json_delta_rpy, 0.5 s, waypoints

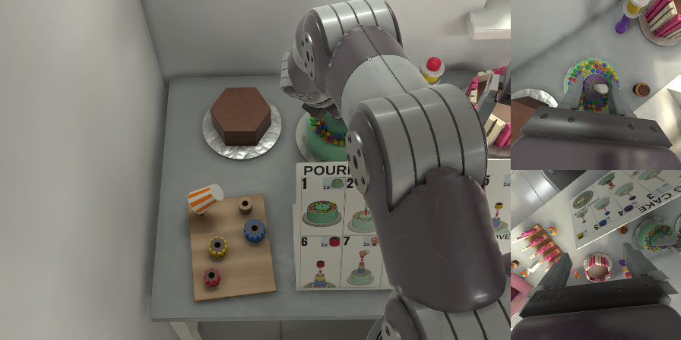R 340 -86 307, 0 0 -100, 55 83 0, 94. L 568 73 122, 25 -44 -86, -87 -49 0, 45. Base. Camera -1 359 1004, 47 -10 -87, -26 -97 -3

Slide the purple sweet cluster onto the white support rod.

{"right": {"position": {"x": 0.1, "y": 0.1, "z": -0.1}, "rotation": {"roll": 0.0, "pitch": 0.1, "yaw": 0.0}}, "left": {"position": {"x": -0.3, "y": 0.3, "z": -22.8}, "rotation": {"roll": 0.0, "pitch": -0.2, "yaw": 0.1}, "grip": 0.47}, "base": {"forward": 0.0, "left": -0.2, "turn_left": 0.0}}
